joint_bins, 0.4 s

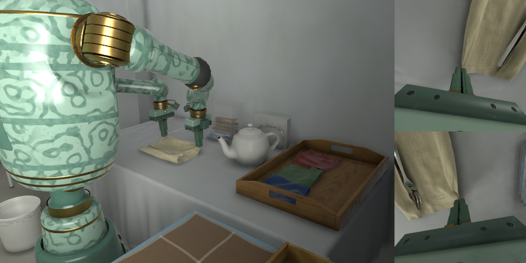R joints 77 1 -104 47 106 -74 -20, 551 -26 37, 3 5 -100, 100 0 3, 2. L joints 60 25 -68 64 88 -93 -27, 551 194 38, 1 -5 -100, -100 0 -1, 2. Torso joints 346. Base. Camera -332 -884 495, 68 66 -31, 69 -72 -5

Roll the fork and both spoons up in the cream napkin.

141 144 126 168 127 122 154 7 130 142 128 159 138 113 149 6 128 128 128 128
